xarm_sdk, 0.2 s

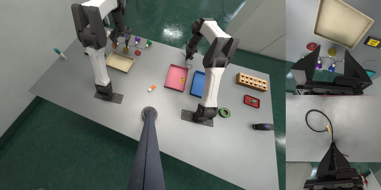R 512 -192 12, 8 1 -100, -11 99 0, 1. L 397 296 122, -2 -2 -100, -3 100 -2, 75. Camera -106 14 619, 35 9 -93, 25 -97 0
right.set_servo_cartesian([512.0, -191.6, 12.4, 180.0, 4.4, -173.9])
right.set_gripper_position(14)
left.set_servo_cartesian([397.2, 296.2, 122.4, -178.9, -1.0, -178.2])
left.set_gripper_position(850)

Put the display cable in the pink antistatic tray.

right.set_servo_cartesian([510.7, -191.8, 12.8, 179.7, 7.4, -174.0])
right.set_gripper_position(0)
